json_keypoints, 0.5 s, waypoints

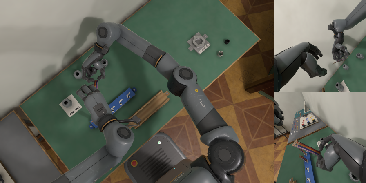R 597 -43 170, -70 31 -65, 53 83 -18, 6, tips 17 29 108, 25 58 109, 6 45 63, -13 42 57. L 516 6 298, 53 19 -82, -84 19 -50, 47, tips 17 -15 124, 26 -79 125, 6 -79 125, -15 -79 121. Camera 317 -59 1057, 14 -11 -98, -62 -78 -1
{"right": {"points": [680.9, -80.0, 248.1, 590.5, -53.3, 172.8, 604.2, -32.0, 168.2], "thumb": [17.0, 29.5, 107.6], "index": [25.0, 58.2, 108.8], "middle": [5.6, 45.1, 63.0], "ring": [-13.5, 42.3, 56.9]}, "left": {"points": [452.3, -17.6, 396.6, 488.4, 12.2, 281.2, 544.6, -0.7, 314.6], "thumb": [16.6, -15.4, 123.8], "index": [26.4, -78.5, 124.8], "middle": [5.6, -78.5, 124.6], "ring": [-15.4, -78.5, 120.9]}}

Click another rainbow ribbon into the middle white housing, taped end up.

{"right": {"points": [681.5, -80.8, 248.0, 592.5, -51.7, 172.2, 603.2, -35.1, 168.7], "thumb": [17.9, 33.6, 105.4], "index": [24.9, 53.1, 106.1], "middle": [5.6, 45.1, 62.9], "ring": [-13.3, 41.5, 57.4]}, "left": {"points": [458.6, -55.0, 327.5, 517.2, -34.3, 219.6, 564.7, -53.0, 262.3], "thumb": [16.7, -15.2, 123.8], "index": [26.2, -78.7, 124.8], "ring": [-15.3, -78.7, 120.9]}}
